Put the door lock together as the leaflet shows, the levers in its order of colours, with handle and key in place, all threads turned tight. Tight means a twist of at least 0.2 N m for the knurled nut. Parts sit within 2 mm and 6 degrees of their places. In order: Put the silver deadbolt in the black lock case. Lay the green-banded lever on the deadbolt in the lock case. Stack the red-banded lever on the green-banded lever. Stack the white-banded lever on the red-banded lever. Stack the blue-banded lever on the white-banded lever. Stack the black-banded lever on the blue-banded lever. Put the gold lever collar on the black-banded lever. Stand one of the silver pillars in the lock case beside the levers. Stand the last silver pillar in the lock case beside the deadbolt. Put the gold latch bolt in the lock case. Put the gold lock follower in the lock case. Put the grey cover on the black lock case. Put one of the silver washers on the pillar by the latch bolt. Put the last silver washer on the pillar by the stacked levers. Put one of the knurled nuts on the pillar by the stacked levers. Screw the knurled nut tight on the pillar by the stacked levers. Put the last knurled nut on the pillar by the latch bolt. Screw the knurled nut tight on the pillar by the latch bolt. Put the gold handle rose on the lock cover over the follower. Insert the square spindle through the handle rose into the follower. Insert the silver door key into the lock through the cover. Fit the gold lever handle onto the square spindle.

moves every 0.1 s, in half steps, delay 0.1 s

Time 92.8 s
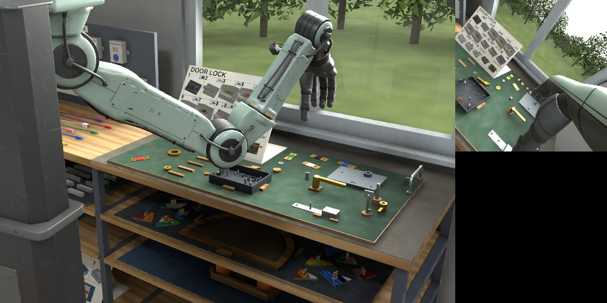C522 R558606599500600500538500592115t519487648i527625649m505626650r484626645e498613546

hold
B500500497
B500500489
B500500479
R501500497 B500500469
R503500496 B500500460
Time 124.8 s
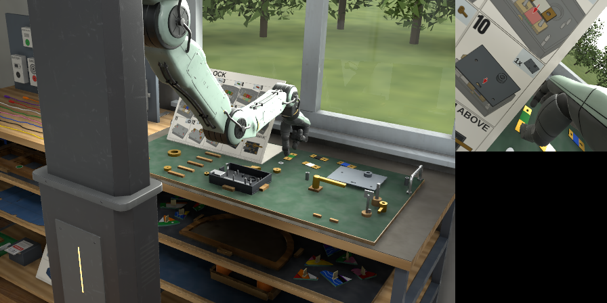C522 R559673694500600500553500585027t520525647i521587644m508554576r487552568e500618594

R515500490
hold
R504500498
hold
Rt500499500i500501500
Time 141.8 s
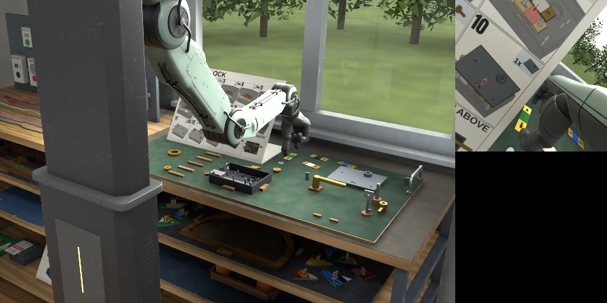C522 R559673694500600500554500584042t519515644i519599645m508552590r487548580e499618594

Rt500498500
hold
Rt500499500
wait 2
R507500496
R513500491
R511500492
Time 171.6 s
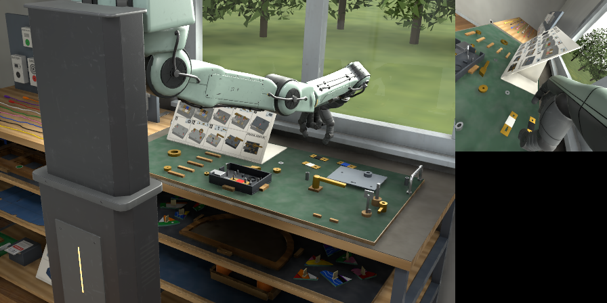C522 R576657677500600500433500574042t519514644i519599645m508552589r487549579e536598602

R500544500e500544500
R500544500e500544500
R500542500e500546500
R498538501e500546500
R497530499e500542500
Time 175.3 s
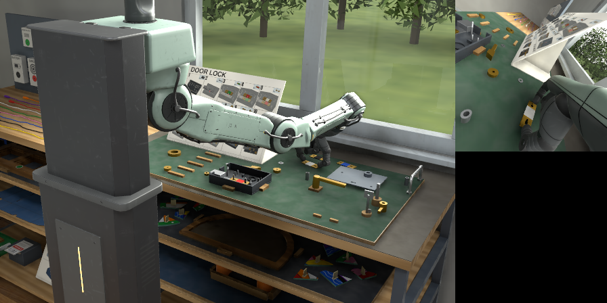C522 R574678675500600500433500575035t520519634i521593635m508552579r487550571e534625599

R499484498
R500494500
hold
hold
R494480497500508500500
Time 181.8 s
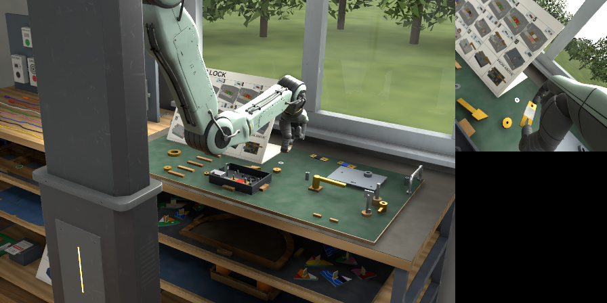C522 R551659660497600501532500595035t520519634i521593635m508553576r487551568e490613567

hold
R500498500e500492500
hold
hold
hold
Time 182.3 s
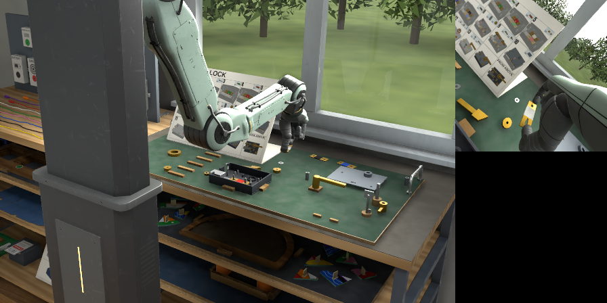C522 R551659660497600501532500595035t520519634i521593635m508553576r487551568e489611566

R487496493500514500500
R476496485501530502500
R472496481501536502500
R472496481500536500500
R472498481500536500500
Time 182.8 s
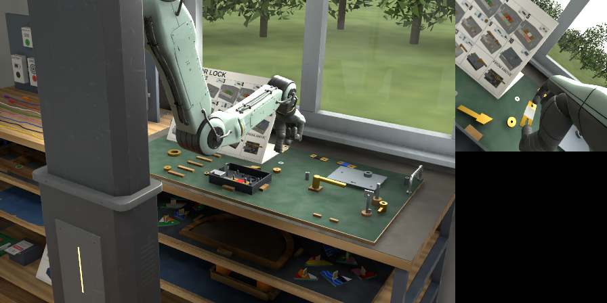C522 R548659658497600502546500589035t520519634i521593635m508553576r487551568e484613562

R473500483500536500500
R473500483500536500500
R473500483500536500500
R473500483500534500500
R470500482501534502500
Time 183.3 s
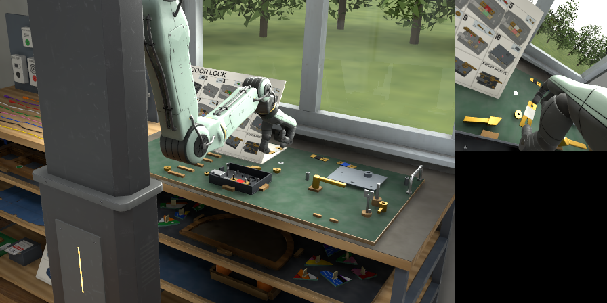C522 R539658653498600504576499565035t520519634i521593635m508553576r487551568e475616556

R471500484501536502500
R473502483500536500500
R473504483500536500500
R473504483500536500500
R473504483500534500500
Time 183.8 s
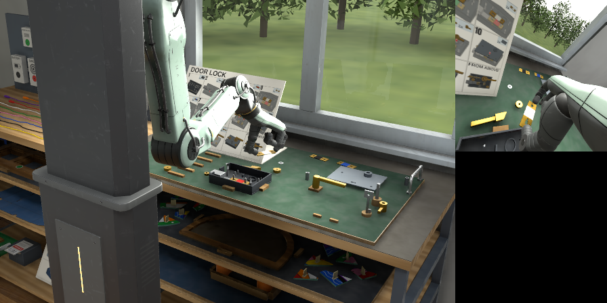C522 R532659648499600506593499536035t520519634i521593635m508553576r487551568e470617553

R473504483500534500500
R473506483501536502500
R473508483501536502500
R473508483500536500500
R473508483498536501500
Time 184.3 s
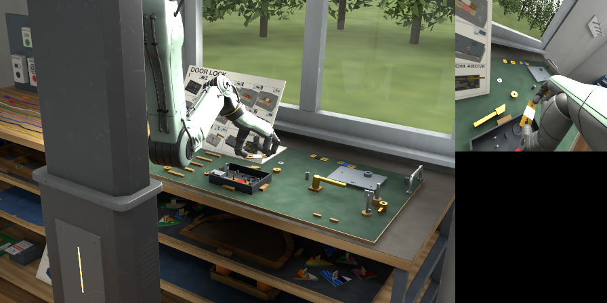C522 R524661643501600507600499502035t520519634i521593635m508553576r487551568e468617553

R473510483498534501500
R471512484500534500500
R471516484501536502500
R473518483501536502500
R473522483500534500500
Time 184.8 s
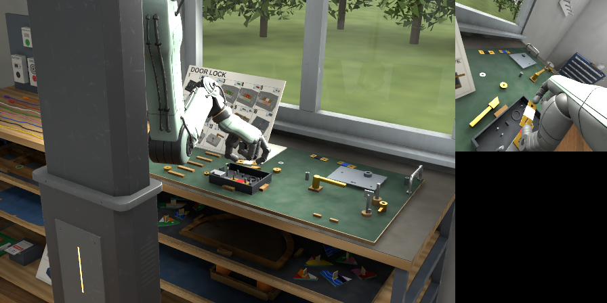C522 R516664638503600507595499468035t520519634i521593635m508553576r487551568e467617556

R476528483500532500500
R483532489498524501500
R490530494499514503500
R495518498
hold
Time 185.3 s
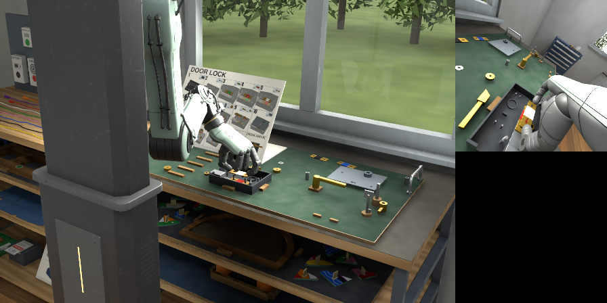C522 R511672634505600506583499445035t520519634i521593635m508553576r487551568e466616559

R500498500500500500500
R500498500
hold
R502502499
hold
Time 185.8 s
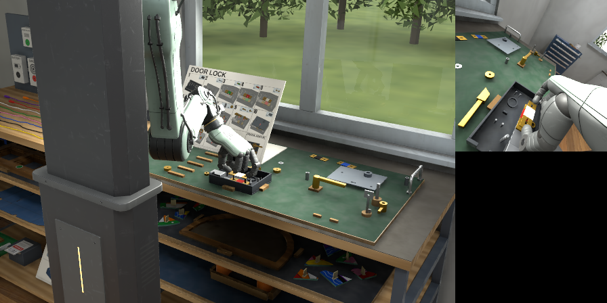C522 R510672634505600507583500444035t520519634i521593635m508553576r487551568e466616559

R501504497
R502508499
R500510500
R500510500
R500514500
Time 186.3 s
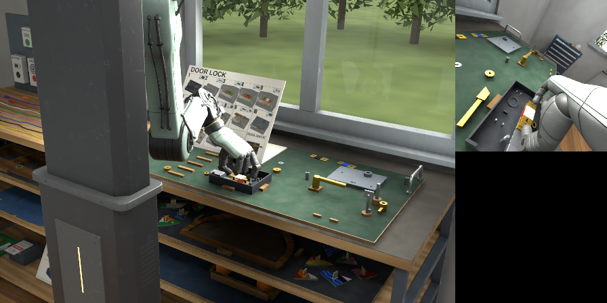C522 R511674634505600507583500445035t520519634i521593635m508553576r487551568e466616559

R500516500
R500510500
hold
hold
R500496500t500510498i502490498r500501500
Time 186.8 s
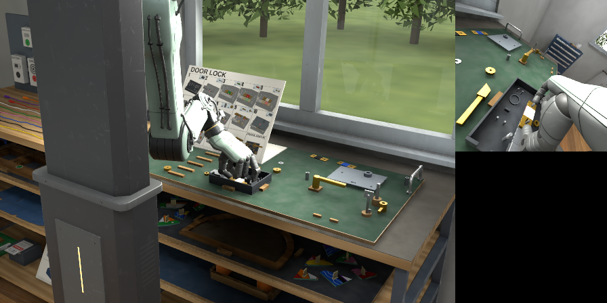C522 R511677634505600507583500445035t520519634i521593635m508553576r487551568e466616559

R500490500t500504499i501496499r500501500
R500480500t500500501i500500501r500499500
R500472500t500499502i499501502r500499500
R500460500i499502503
R500454500t500497505i499503505m500499506r500499505
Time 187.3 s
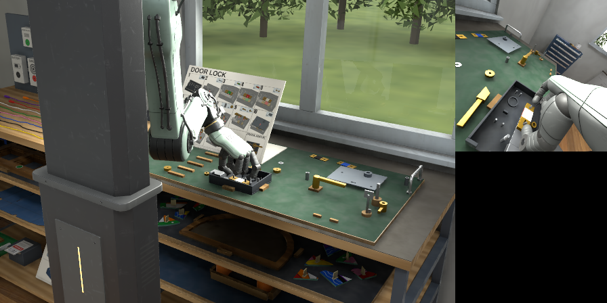C522 R511674634505600507583500445035t520520634i521593635m508553576r487551568e466616559

R500470500m500499507r500498507
R500490500m500501508r500498509
Rm500500507r500499507
Rm500500506
hold
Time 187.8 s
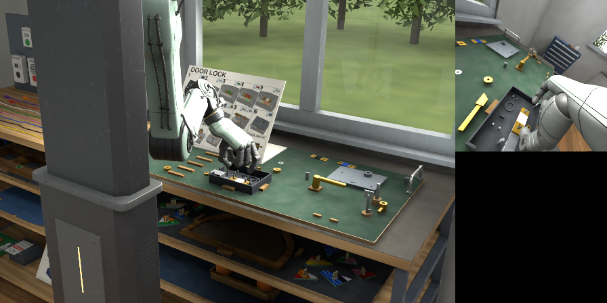C522 R511666634505600507583500445039t520516640i520597641m508553583r487548576e466616559

Rt518507502i500511501m499501507r500500502
Rt549530497i503536499m498514540r500498519
Rt564555481i506557488m497565562r496529556
Rt550574462i510559477m498618534r492590557
Rt510577453i511539477m500616493r491624515
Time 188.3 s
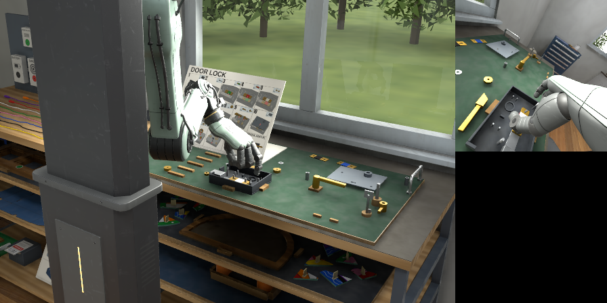C522 R511666634505600507583500445039t567541638i522631640m506567630r486548603e466616559

Rt484558463i509518486m500577470
Rt481531479m500514490r499534484
Rt489508497i503496504m500488509r500503498
Rt493492512i503486513m500433527r502469519
Rt487482521i503473521m501385494r506407510
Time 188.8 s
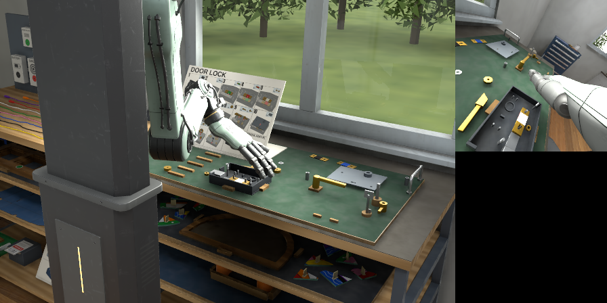C522 R511666634505600507583500445031t573622588i534670619m506674631r478665625e466616559

Rt476476521i502472520m501388446r508383464
Rt475481512i501479513m500436428r507414434
Ri500489506m500485451r503470438
Rt491496500i500492503
Rt498497502m500500495r500502491
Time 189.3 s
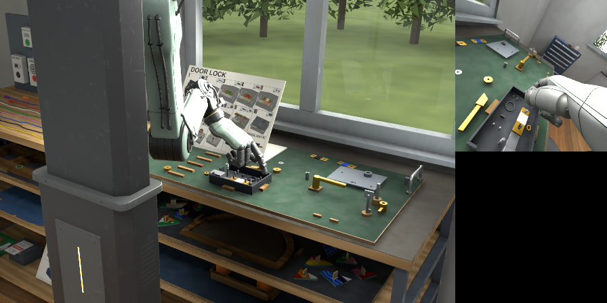C522 R511666634505600507583500445000t544596613i537637643m507548582r487544581e466616559

R504500503t499497502r500501497
R525500514500498500500t500498501
R548500527500496500500r500500499
R567502537498492501500
R580500546498488501500
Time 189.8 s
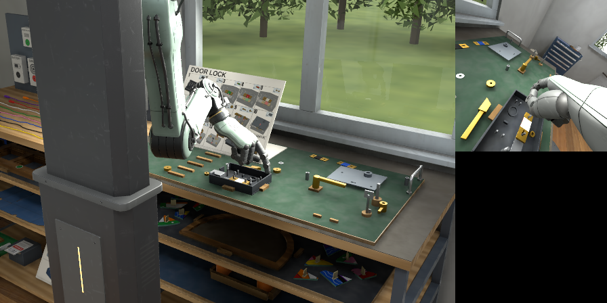C522 R516666637505600507584500446000t542593614i537632645m507548577r487545571e468615562

R588500551498482501500
R590500552498476501500
R592502551499474498500
R592502551499472498500
R591502554498470501500
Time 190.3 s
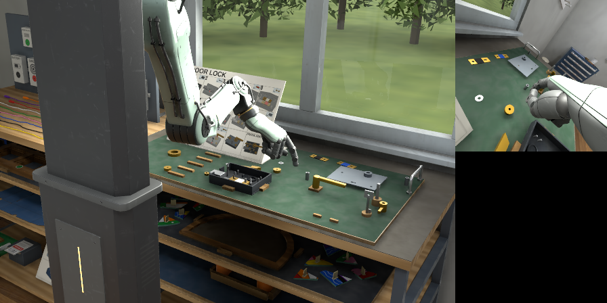C522 R540667650502600504592500462000t542593614i537632645m507548577r487545571e478610575

R591504554498468501500
R593506553499466498500
R590506552499466498500
R584506549499470498500
R577508543499472498500
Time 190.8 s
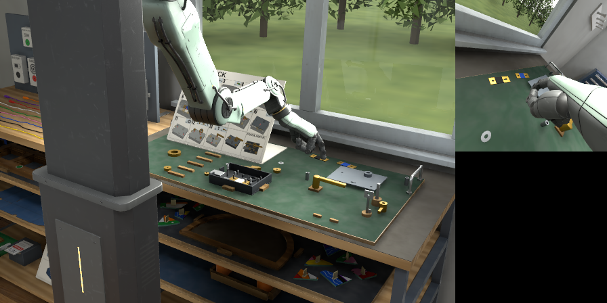C522 R565669665499600501600501491000t542593614i537632645m507548577r487545571e492600588

R561510536499478498500
R546510528501486497500
R537510523501488497500
R522506516
hold
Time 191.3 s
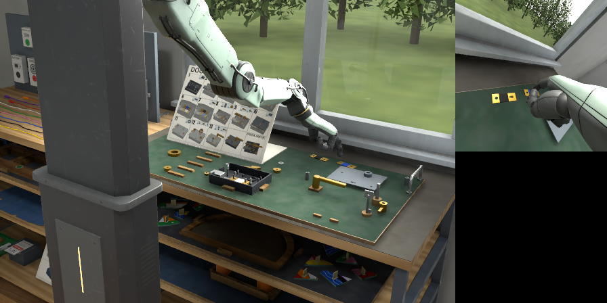C522 R580671673500600500600500509000t542593614i537632645m507548577r487545571e505586600

hold
hold
hold
hold
hold
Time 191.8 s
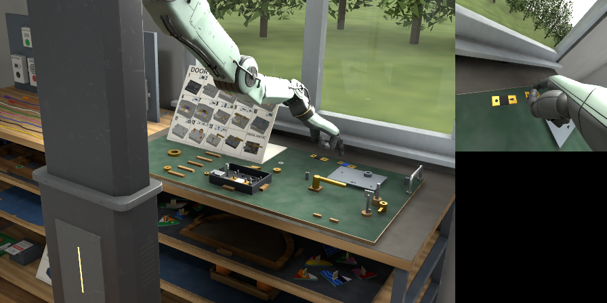C522 R582672675500600500599500511000t542593614i537632645m507548577r487545571e506584601

Re498508496
R500498500e496522493
Re494536489
Re494544488
Re494548489
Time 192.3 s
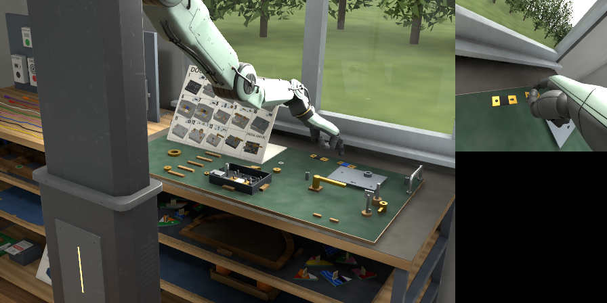C522 R582671675501600500599499511000t542593614i537632645m507548577r487545571e505588599

Re494548489
Re496546493
Re497544495
Re497542495
Re498536496
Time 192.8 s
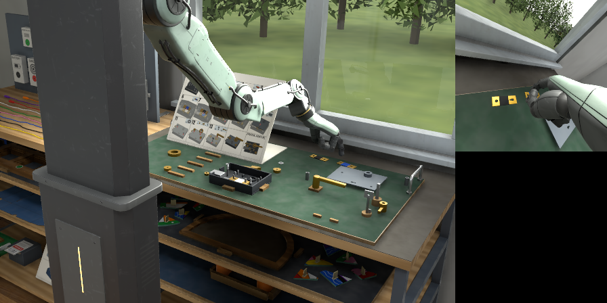C522 R582672675501600500599499511000t542593614i537632645m507548577r487545571e504602597

R500500500e499528498
Re500520500
R500502500
hold
hold
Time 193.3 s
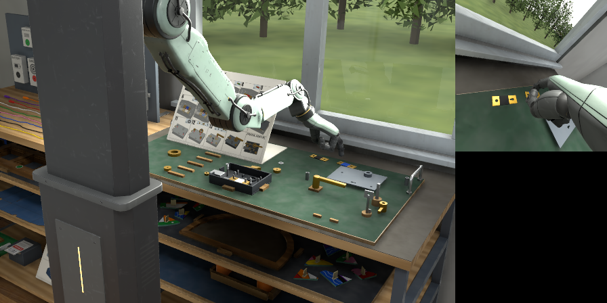C522 R582672675500600500599500511000t542593614i537632645m507548577r487545571e503609596

hold
R501516497
R501530497
R501532497
R500522500
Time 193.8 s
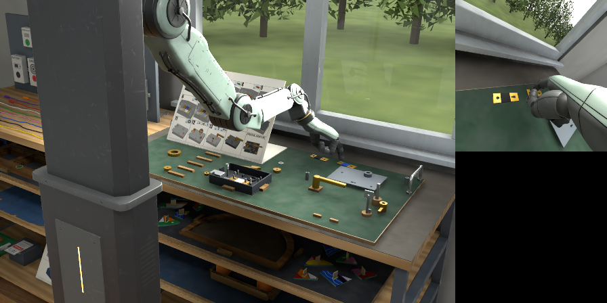C522 R582676674500600500599500511000t542593614i537632645m507548577r487545571e503608596

R499512498
hold
hold
R478502493
R458502488
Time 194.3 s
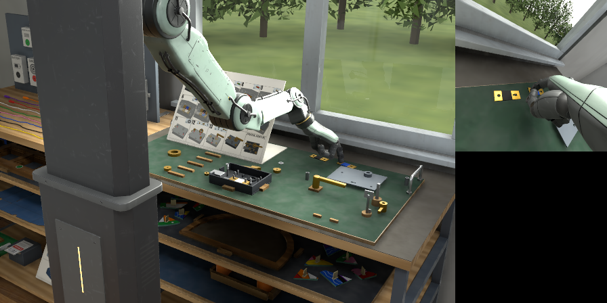C522 R582678674501600500599499511000t542593614i537632645m507548577r487545571e503608596

R447502485i499499501
R444502484
R447502485
R450502486
R449502484
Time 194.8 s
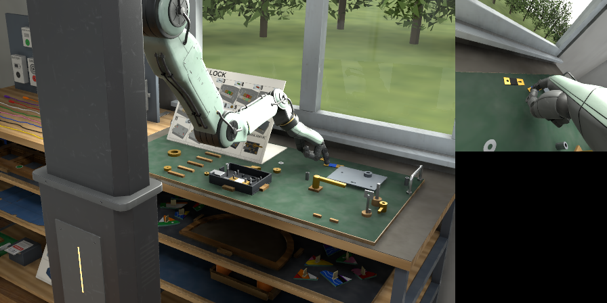C522 R568678670501600501599499511000t542593614i537632645m507548577r487545571e494618589

R447502485
R447502485
R449502484
R450502486i500498500
R450502486
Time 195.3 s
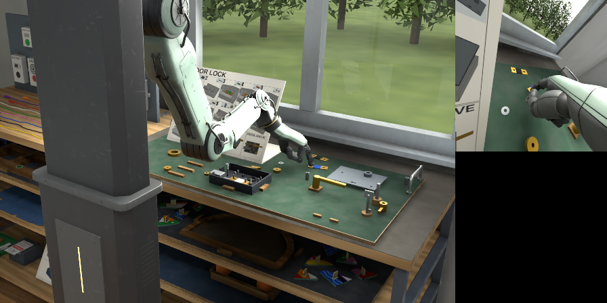C522 R554678666501600501599499511000t542593614i537632645m507548577r487545571e485624582

R447502485
R450502486
R456502489i500499501
R466502491
R481502494
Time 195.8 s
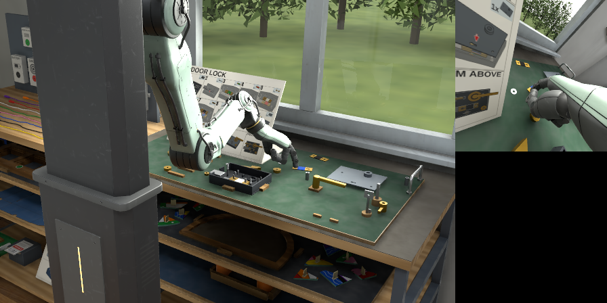C522 R540678662501600501599499511000t542593614i537632645m507548577r487545571e478629575

hold
hold
hold
R500484500
R500468500
R500460500
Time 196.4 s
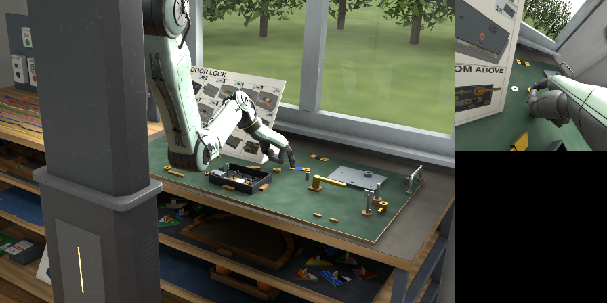C522 R539678662501600500599499511000t542593614i537632645m507548577r487545571e477629574

R500462500i500501499
R500476500
hold
hold
hold
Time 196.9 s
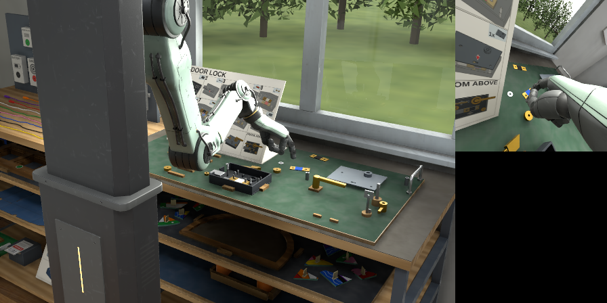C522 R539669661501600500599499511000t542593614i537631645m507548577r487545571e478629575

Rt499492509i497499501m500500501
Rt496468527i492498502m500501504r500500501
Rt489428537i489495503m501501506r500501504
Rt483415527i490494503m501503510r500502507
Rt483428509i491495502m501503508r500503507
Rt488456497i494497501r500502505
